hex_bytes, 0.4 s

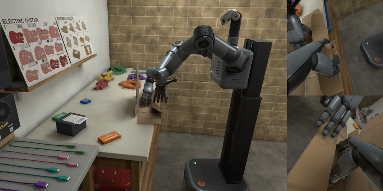R 40 608 1434, -13 99 1, -19 -1 -98, 96, tips 17 -13 122, 29 101 125, 6 107 125, -18 107 121. L 142 566 1278, 17 93 -33, 17 -36 -92, 72, tips 35 -60 102, 33 -143 96, 6 -154 100, -22 -146 95. Base. Camera 1465, 1 37 93, 100 -2 0

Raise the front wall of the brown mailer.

7FF7FC7FE8008008001B780080080080080080080080080080080080085A8537F09627B281E3F38008008008008008008008008008037F57FF8018007FB
